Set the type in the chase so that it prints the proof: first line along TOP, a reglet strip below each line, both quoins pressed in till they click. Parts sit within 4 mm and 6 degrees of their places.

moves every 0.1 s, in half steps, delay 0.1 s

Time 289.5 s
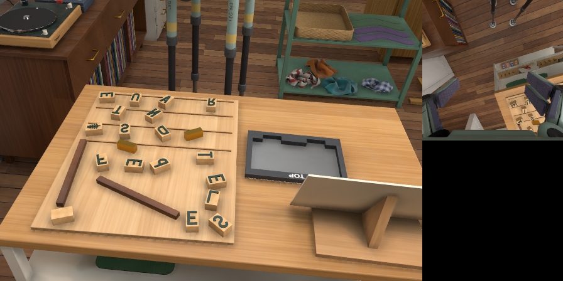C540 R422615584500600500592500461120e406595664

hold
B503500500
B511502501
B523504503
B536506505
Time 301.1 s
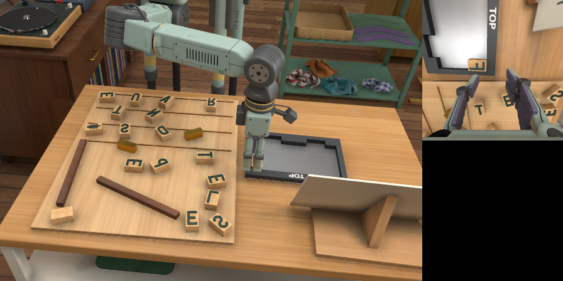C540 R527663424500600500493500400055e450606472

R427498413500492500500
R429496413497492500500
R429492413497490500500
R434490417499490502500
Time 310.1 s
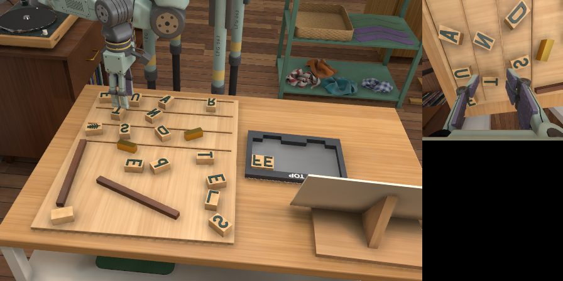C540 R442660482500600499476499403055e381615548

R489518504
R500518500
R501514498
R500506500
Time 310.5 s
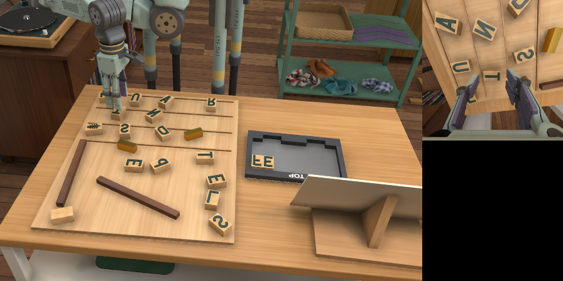C540 R439663484500600500476500403055e380617551

hold
hold
hold
R502514501
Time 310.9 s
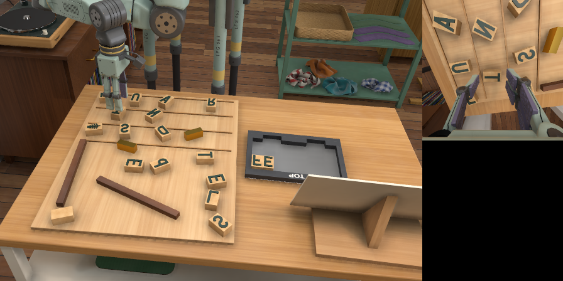C540 R439664484500600500476500403055e380617551

R502528501
R500532503
R499528502
R500522500
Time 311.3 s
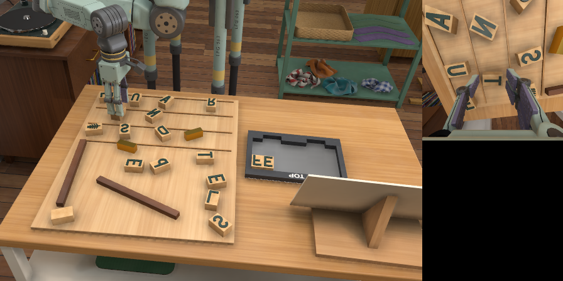C540 R439669484500600500476500403055e380619551

R501514498500500500485
R500506500
hold
hold
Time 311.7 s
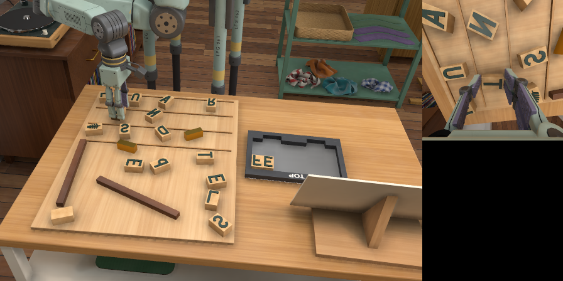C540 R439672484500600500476500403045e379621551

R500500500
hold
R500498500500500500493
R500482500500500500504
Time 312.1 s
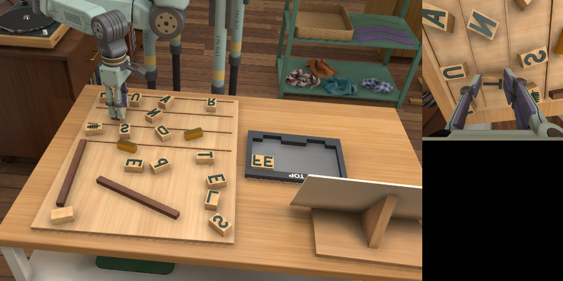C540 R439672484500600500476500403044e379621551

R503462500
R516454493
R534458484
R560470472500498500500
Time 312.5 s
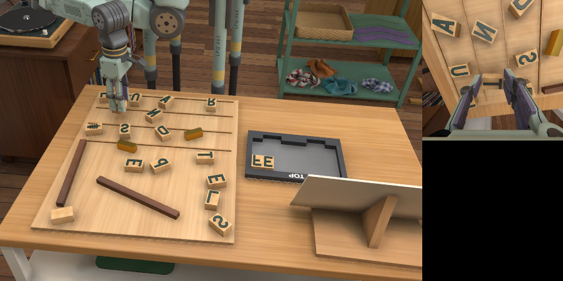C540 R441664483500600500476500403044e380618550

R582484461500496500500
R604490453500496500500
R613492448500496500500
R612494450498496499500
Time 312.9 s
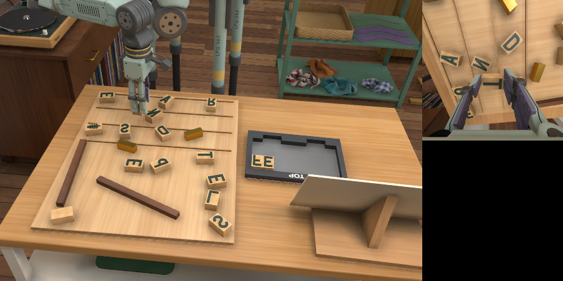C540 R459661475499600501478500402044e386610530

R616494448498496499500
R616494448498496499500
R616496448498496499500
R613498448
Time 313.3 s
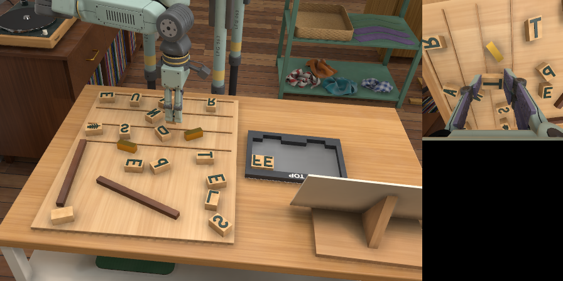C540 R484659464499600501481500402044e400603506

R614500447498496499500
R616502445
R617504446498496499500
R613506448498496499500
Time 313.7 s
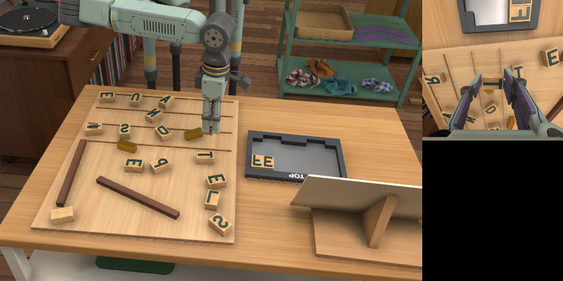C540 R505659455499600501483501401044e421600487

R617506446498496499500
R614508447497496497500
R614510447497496497500
R606512450498496499500
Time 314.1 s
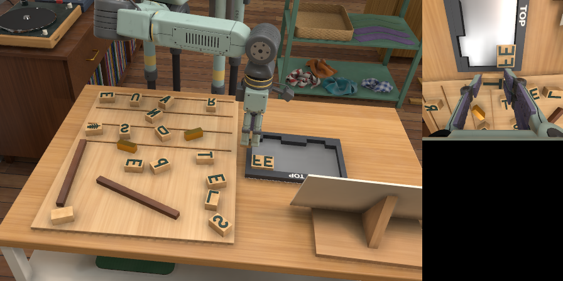C540 R532660443500600501486501401044e445602475

R596510453
R571510465497498500500
R545510477496498499500
R519516487
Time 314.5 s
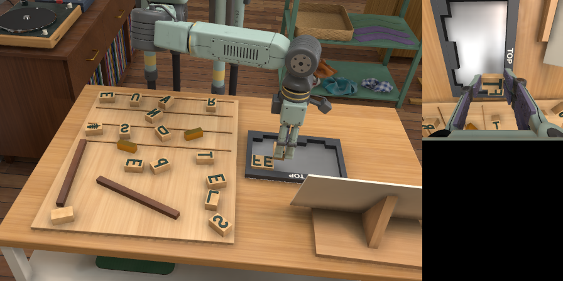C540 R550662435499600501488501401044e466606470

R505520494
R500518497
R498512499
hold
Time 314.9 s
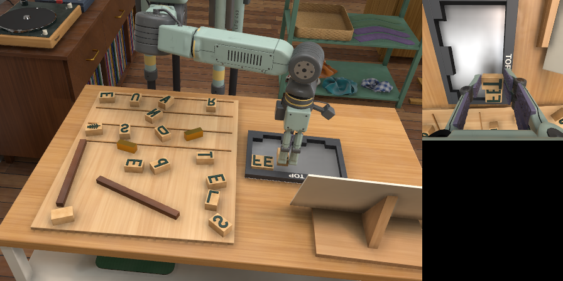C540 R552666434500600500489500401044e469608470

hold
R500500500
hold
R500502500
R500514500
R500528497
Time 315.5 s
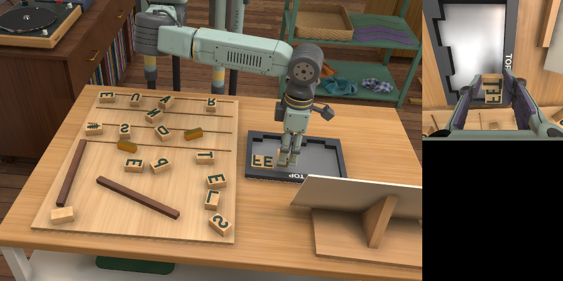C540 R551667434500600500489500401044e468608469

R495530496
R491524498
R490516500
R493510499
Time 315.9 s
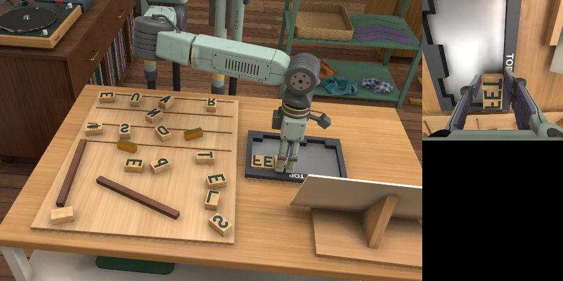C540 R550672433500600500489500401044e467610469

hold
R498502499502500501500
hold
hold
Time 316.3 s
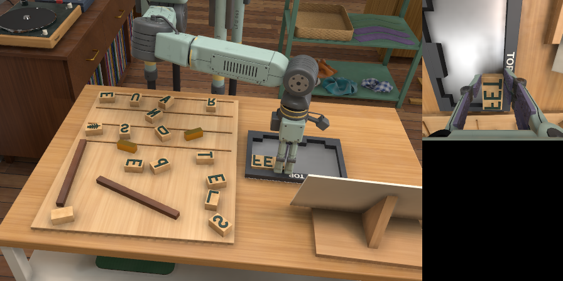C540 R550673433500600500489500401044e467611469

R497502500500500500510
R497502500500500500507
hold
hold
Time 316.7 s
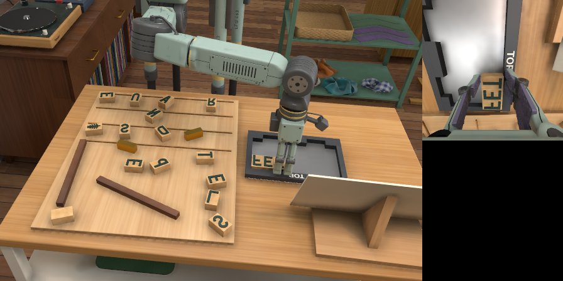C540 R549673433500600500489500401052e466611469

hold
R501488498
R498474499
R484458500500508500500
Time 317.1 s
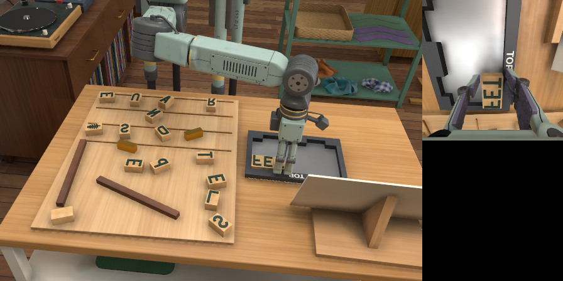C540 R550672433500600500489500401052e467611469

R464454499500516500500
R436466496500530500500
R411480494500542500500
R393490492500550500500
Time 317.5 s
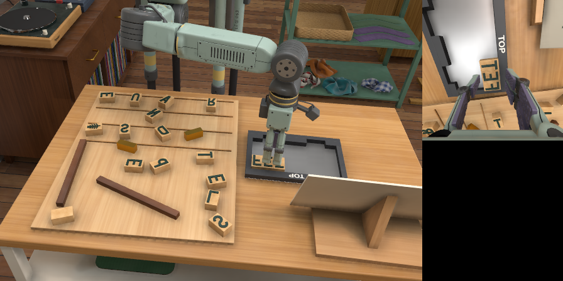C540 R540664433500600500473500404052e460606471

R380492491500554500500
R377494492502556501500e404494532
R380494491502556501500e408514530
R380496491502556501500e411512535
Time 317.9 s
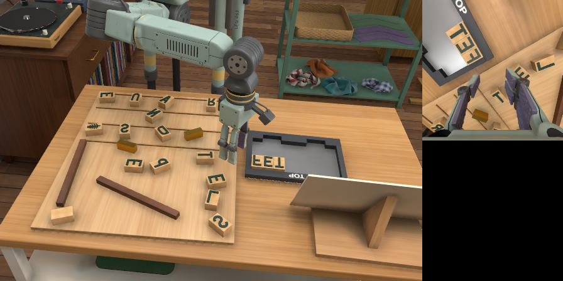C540 R516662431500600500439500421052e440603476

R376498493502558501497
R379496493502556501500
R380494491502556501500
R380494491500556500500
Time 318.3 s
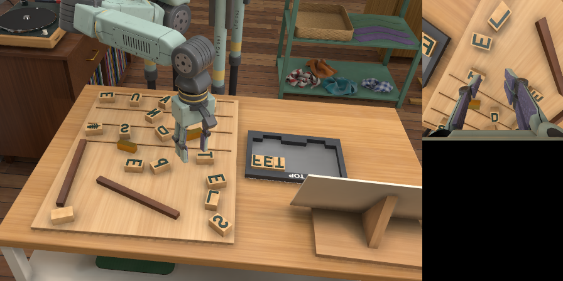C540 R490661429500600500412500453049e422603485

R377496492500556500500
R386498494502552501500
R401498494502546501500e456522534
R424500494500536503500e465528523
